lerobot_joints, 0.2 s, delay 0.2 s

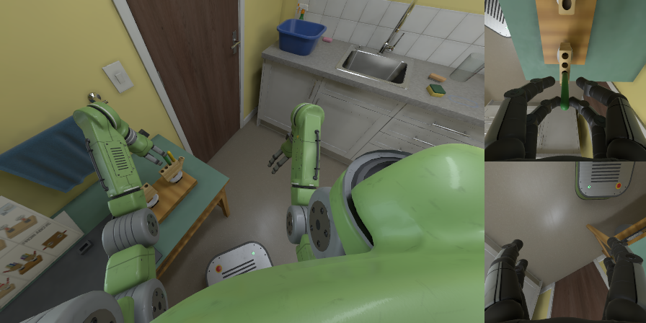R joints 26 -41 93 65 105 165 -11, 381 -342 218, 0 0 -100, 0 100 0, 126, tips 18 -74 147, 18 74 147, -18 74 147, -18 -74 147. L joints 2 4 66 54 130 152 -24, 577 161 264, 16 -21 -97, 82 57 1, 32, tips 19 24 147, 18 -24 147, -18 -13 147, -18 13 147. Torso joints 732. Base. Camera 99 -25 806, 51 -20 -84, -36 -93 0
{"right_j1.pos": 25.8, "right_j2.pos": -40.7, "right_j3.pos": 93.5, "right_j4.pos": 65.4, "right_j5.pos": 105.2, "right_j6.pos": 164.5, "right_j7.pos": -10.6, "right_grip.pos": 100, "right_thumb_x.pos": 18.4, "right_thumb_y.pos": -73.9, "right_thumb_z.pos": 146.7, "right_index_x.pos": 18.4, "right_index_y.pos": 73.7, "right_index_z.pos": 146.7, "right_middle_x.pos": -18.4, "right_middle_y.pos": 73.7, "right_middle_z.pos": 146.7, "right_ring_x.pos": -18.4, "right_ring_y.pos": -73.7, "right_ring_z.pos": 146.7, "left_j1.pos": 2.0, "left_j2.pos": 4.2, "left_j3.pos": 66.1, "left_j4.pos": 53.7, "left_j5.pos": 129.9, "left_j6.pos": 152.1, "left_j7.pos": -24.2, "left_grip.pos": 25, "left_thumb_x.pos": 18.6, "left_thumb_y.pos": 23.9, "left_thumb_z.pos": 146.6, "left_index_x.pos": 18.4, "left_index_y.pos": -23.7, "left_index_z.pos": 146.8, "left_middle_x.pos": -18.4, "left_middle_y.pos": -13.1, "left_middle_z.pos": 147.0, "left_ring_x.pos": -18.4, "left_ring_y.pos": 12.9, "left_ring_z.pos": 147.0, "t1.pos": 732.4, "forward.pos": 0.0, "left.pos": 0.0, "turn_left.pos": 0.0}

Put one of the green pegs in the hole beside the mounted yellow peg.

{"right_j1.pos": 25.8, "right_j2.pos": -40.7, "right_j3.pos": 93.5, "right_j4.pos": 65.4, "right_j5.pos": 105.2, "right_j6.pos": 164.5, "right_j7.pos": -10.6, "right_grip.pos": 100, "right_thumb_x.pos": 18.4, "right_thumb_y.pos": -73.8, "right_thumb_z.pos": 146.7, "right_index_x.pos": 18.4, "right_index_y.pos": 73.6, "right_index_z.pos": 146.7, "right_middle_x.pos": -18.4, "right_middle_y.pos": 73.6, "right_middle_z.pos": 146.7, "right_ring_x.pos": -18.4, "right_ring_y.pos": -73.6, "right_ring_z.pos": 146.7, "left_j1.pos": 2.1, "left_j2.pos": 3.9, "left_j3.pos": 62.3, "left_j4.pos": 56.4, "left_j5.pos": 132.5, "left_j6.pos": 149.0, "left_j7.pos": -21.9, "left_grip.pos": 25, "left_thumb_x.pos": 18.6, "left_thumb_y.pos": 24.0, "left_thumb_z.pos": 146.6, "left_index_x.pos": 18.4, "left_index_y.pos": -24.0, "left_index_z.pos": 146.9, "left_middle_x.pos": -18.4, "left_middle_y.pos": -0.4, "left_middle_z.pos": 142.1, "left_ring_x.pos": -18.4, "left_ring_y.pos": 0.3, "left_ring_z.pos": 142.0, "t1.pos": 732.4, "forward.pos": 0.0, "left.pos": 0.0, "turn_left.pos": 0.0}
